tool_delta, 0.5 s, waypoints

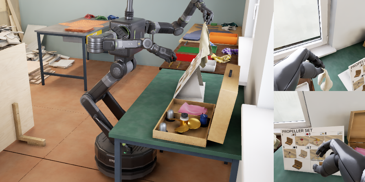R 222 515 1925, 33 70 63, 91 -8 -40, 30, tips 15 25 124, 23 70 126, 6 69 125, -10 40 66, -22 39 60. L 528 343 2340, -18 86 -47, -94 -1 35, 0, tips 14 -42 125, 24 -50 126, 8 -50 126, -10 -43 56, -22 -42 51. Base. Camera 1556, 1 36 93, 100 -2 0

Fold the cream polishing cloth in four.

R499496497500500500500t500500500m500500500r500500500l500500500 L504505499500500500500t503480492i496511495m497510494r500500500l501501501 B384440531
